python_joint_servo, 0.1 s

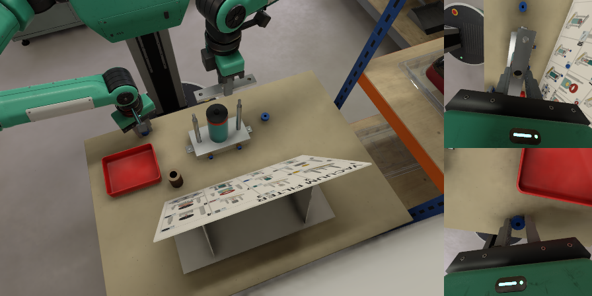R joints 90 34 -110 130 -103 75 -103, 390 -103 18, 0 0 -100, 35 -94 0, 26. L joints 115 39 -102 117 -71 85 -14, 482 136 231, 1 1 -100, 100 1 1, 28. Torso joints 593. Base. Camera 888 -3 745, -44 13 -89, 34 94 -3
right.servo_j([1.573, 0.593, -1.911, 2.264, -1.797, 1.315, -1.796])
right.gripper.move(0.026)
left.servo_j([2.009, 0.683, -1.779, 2.047, -1.247, 1.490, -0.245])
left.gripper.move(0.028)
torso.move(0.593)
base.move(0.000, 0.000, 0.000)

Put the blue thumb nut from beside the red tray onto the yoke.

right.servo_j([1.571, 0.590, -1.913, 2.260, -1.800, 1.314, -1.795])
right.gripper.move(0.000)
left.servo_j([2.002, 0.635, -1.768, 2.058, -1.245, 1.465, -0.196])
left.gripper.move(0.000)
torso.move(0.594)
